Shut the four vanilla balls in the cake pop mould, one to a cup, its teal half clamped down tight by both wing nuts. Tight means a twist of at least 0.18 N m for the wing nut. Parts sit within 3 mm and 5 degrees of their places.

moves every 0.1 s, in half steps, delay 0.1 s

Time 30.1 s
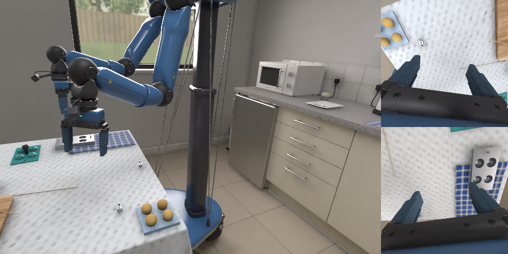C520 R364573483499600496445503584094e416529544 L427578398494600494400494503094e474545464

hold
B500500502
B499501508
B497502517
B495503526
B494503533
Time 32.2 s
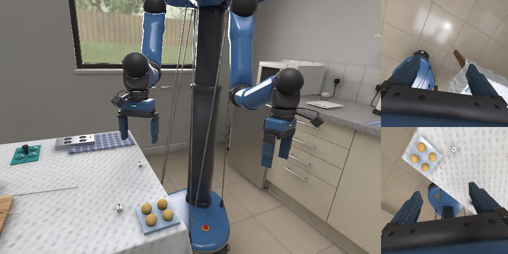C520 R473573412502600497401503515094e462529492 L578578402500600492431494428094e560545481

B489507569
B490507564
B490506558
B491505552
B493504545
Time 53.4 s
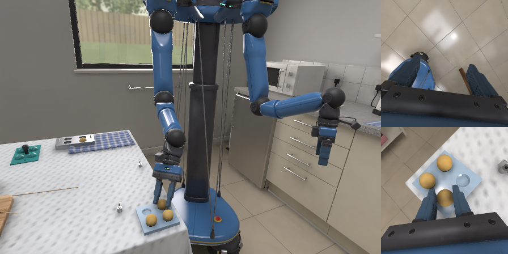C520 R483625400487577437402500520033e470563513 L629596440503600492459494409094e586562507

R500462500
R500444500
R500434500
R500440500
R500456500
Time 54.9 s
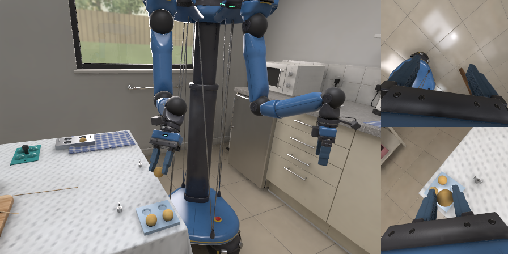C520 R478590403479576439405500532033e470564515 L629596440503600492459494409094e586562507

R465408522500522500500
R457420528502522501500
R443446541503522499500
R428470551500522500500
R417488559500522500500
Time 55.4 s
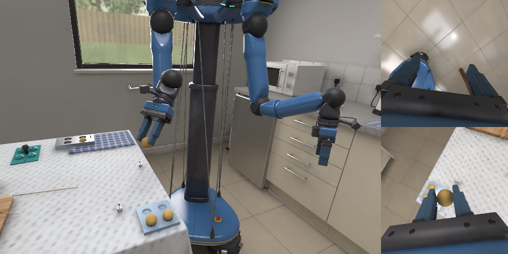C520 R464572413468577444414500550033e468564515 L629596439503600492459494409094e586562507

R413496561502522501500
R412500563502522501500
R411500565500522500500
R413500566500522500500
R415500567502522501500
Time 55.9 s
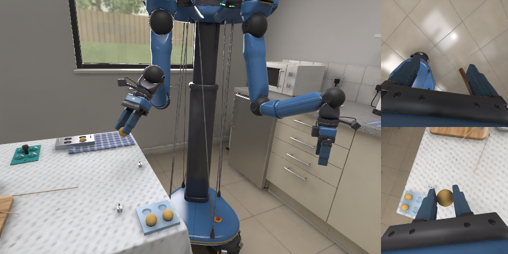C520 R440572431458577452426501567033e464566528 L629596440503600492459494409094e586562507

R417500571502522501500
R420500574502522501500
R421500575502522501500
R422500578500524500500
R422500578500522500500
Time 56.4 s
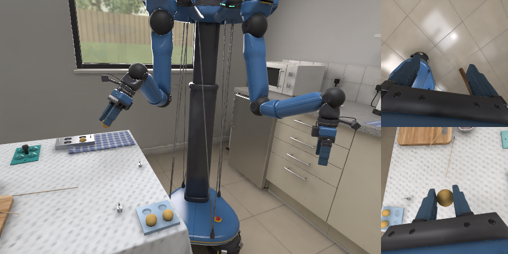C520 R418572451449578463441501581033e465566540 L629596440503600492459494409094e586562507

R422500578502522501500
R423500576502522501500
R423500576500522500500
R424500579502522501500
R426500580502522501500
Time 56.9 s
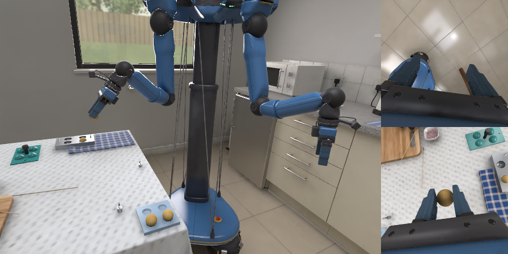C520 R397572472443578474459500591033e470566544 L629596440503600492459494409094e586562507

R426500583500522500500
R430500585500522500500
R433498587502522501500
R434498589502522501500
R434500589502522501500
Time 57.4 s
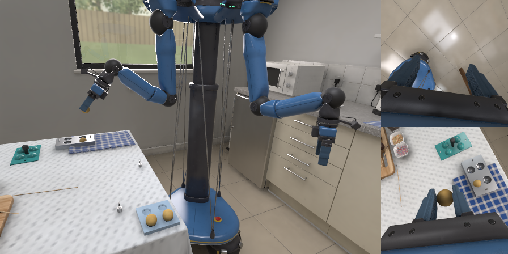C520 R378572496440579486478500597033e472566540 L629596440503600492459494409094e586562507

R435500588502524501500
R435502588500522500500
R436504586500522500500
R446522575502522501500
R456542562502522501500
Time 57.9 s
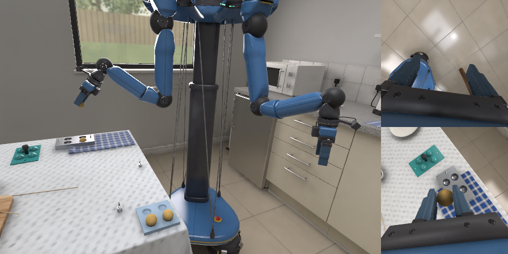C520 R361574519439579499498500600033e465566536 L629595440503600492459494409094e586562507

R467568546502522501500
R477588533502522501500
R485600526500522500500
R487602523500522500500
R487600523500520500500
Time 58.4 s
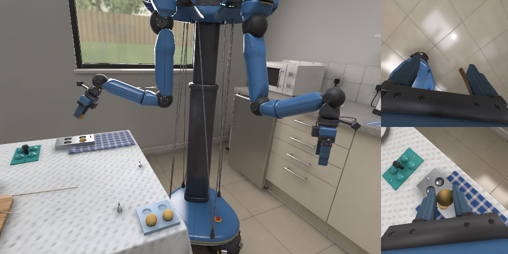C520 R355598528440579512519500598033e467566536 L629596440503600492459494409094e586562507

R488590521500518500500
R491568516500514500500
R493544508500510500500
R498522503
hold
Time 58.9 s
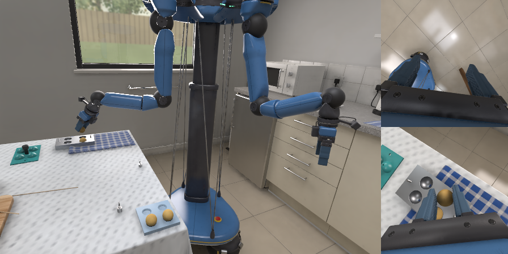C520 R353614532442579518530500595033e466566536 L629595440503600492459494409094e586562507

R500500500
hold
hold
R500512500
R500526500
R500534500
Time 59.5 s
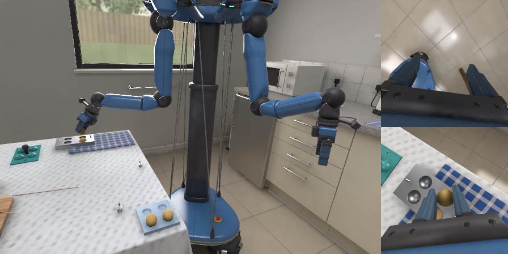C520 R353617532442579518530500595033e465566536 L629596440503600492459494409094e586562507

R500534500
R500524500
R500512500500500500507
R500506500
hold
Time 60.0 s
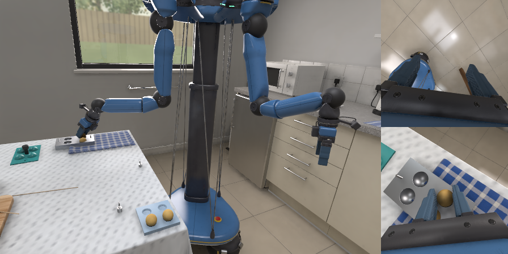C520 R353623532442579519530500595033e465566536 L629596440503600492459494409094e586562507

hold
hold
hold
R501482498500498500500
R502462497500496500506
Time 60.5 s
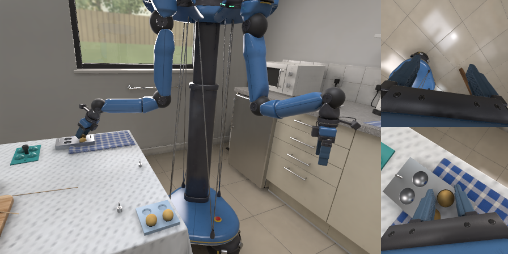C520 R353621532442579518530500595040e465566536 L629596440503600492459494409094e586562507

R506438494500492500500
R509416489500488500500
R511402484500484500500
R513398480502482501500
R514396478501482503500
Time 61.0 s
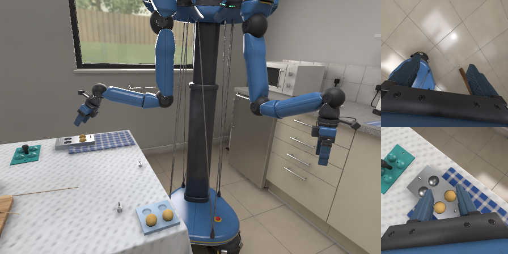C520 R356598528439579511518500598046e468566536 L629596440503600492459494409094e586562507

R514396478499482502500
R515400477500480500500
R517404473500480500500
R527424460500482500500
R542448445500482500500
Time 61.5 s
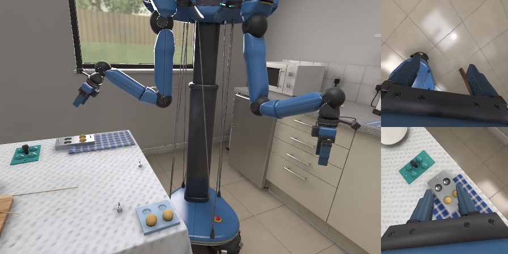C520 R361572520438578500500500600046e465566536 L629595440503600492459494409094e586562507

R555472430500480500500
R563490420500480500500
R567500416499480502500
R568502414499482502500
R569502413500482500500
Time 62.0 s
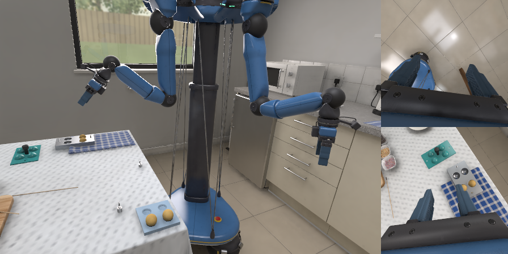C520 R379568499438577489482499598046e473566541 L629596440503600492459494409094e586562507

R569500413498480499500
R568502414498480499500
R568502414497480501500
R571500414499480502500
R572500412500480500500
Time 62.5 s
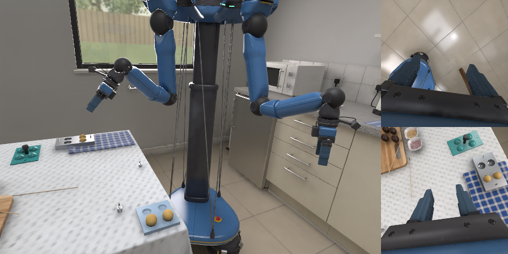C520 R398568476440577478464499593046e471565545 L629596440503600492459494409094e586562507

R570502411498480499500
R569502413498480499500
R569500413498480499500
R571502414498482499500
R572502412500480500500
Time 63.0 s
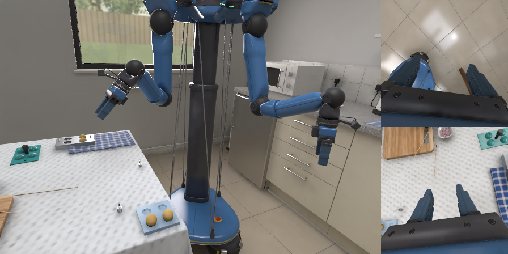C520 R418568452445576467448500586046e465566537 L629595440503600492459494409094e586562507

R570500411500480500500
R572500412498480499500
R571500414497480501500
R571500414497480501500
R571500414498480499500
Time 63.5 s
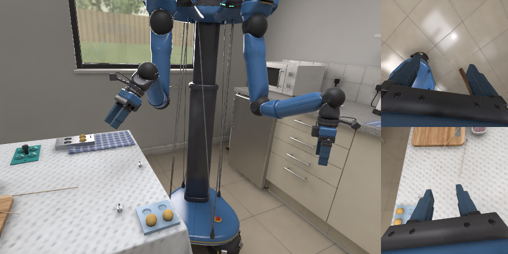C520 R437568428451576457433499574046e464565522 L629596440503600492459494409094e586562507

R572500412498480499500
R573500415500480500500
R573500415500480500500
R571500414498480499500
R569502417498482499500
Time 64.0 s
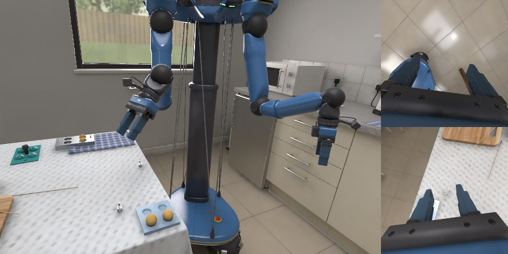C520 R457568405460575448421499561046e469561505 L629596440503600492459494409094e586562507

R567508421497480501500
R559530432497480501500
R545554447498480499500
R531578465498480499500
R523596476498480499500
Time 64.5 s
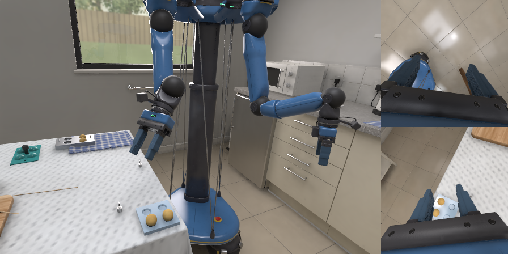C520 R471580388469575441411499546046e472558498 L629596440503600492459494409094e586562507

R518604480498480499500
R517606482498480499500
R516602484497482501500
R515594485497482501500
R511572488498486499500
